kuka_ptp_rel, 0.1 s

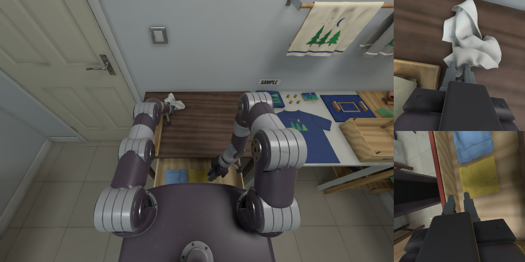R joints -3 43 48 98 -106 -30 21, 250 -71 812, -30 47 -83, 94 1 -34, 22. L joints 0 94 -12 60 0 1 0, 714 188 800, 61 0 -79, 0 -100 0, 19. Torso joints 769. Base. Head 0 57. Camera 12 0 1631, 54 0 -84, 0 -100 0

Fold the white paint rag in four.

L: PTP_REL {A1 -0.01, A2 -0.12, A3 -0.02, A4 0.06, A5 -0.05, A6 0.19, A7 0.05}
L: GRIP(11.2)
